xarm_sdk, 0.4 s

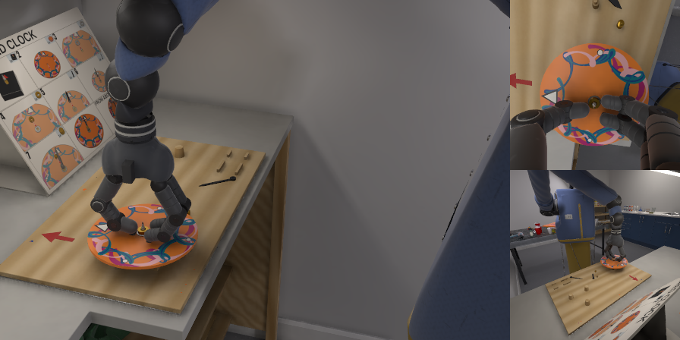R 598 245 62, 0 1 -100, -84 -54 0, 16, tips 0 -20 159, 15 18 161, -15 18 160. Base. Camera -61 734 631, 57 -66 -49, -75 -67 3
arm.set_servo_cartesian([597.6, 245.5, 61.6, -179.9, 0.3, -57.2])
arm.set_gripper_position(89)
arm.move_thumb(0.0, -20.2, 158.8)
arm.move_index(15.2, 18.2, 160.7)
arm.move_middle(-15.2, 18.4, 160.1)
base.move(0.0, 0.0, 0.0)

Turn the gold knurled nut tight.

arm.set_servo_cartesian([594.4, 240.2, 62.5, -179.8, 0.5, -8.3])
arm.set_gripper_position(90)
arm.move_thumb(0.0, -19.8, 158.1)
arm.move_index(15.2, 18.3, 160.6)
arm.move_middle(-15.2, 17.8, 160.3)
base.move(0.1, 0.0, 0.0)
